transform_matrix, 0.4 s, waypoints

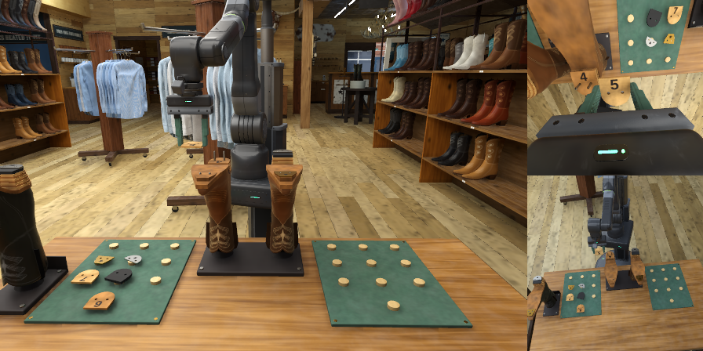R 444 -22 1035, 0 -1 -100, 28 -96 1, 54. Base. Camera 1266 435 1209, -92 -29 -28, -30 95 -1
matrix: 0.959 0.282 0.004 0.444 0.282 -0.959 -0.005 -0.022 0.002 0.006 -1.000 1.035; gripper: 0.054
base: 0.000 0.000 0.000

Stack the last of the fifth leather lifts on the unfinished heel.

matrix: 0.960 0.278 0.001 0.430 0.278 -0.960 0.000 0.041 0.001 0.001 -1.000 1.035; gripper: 0.044
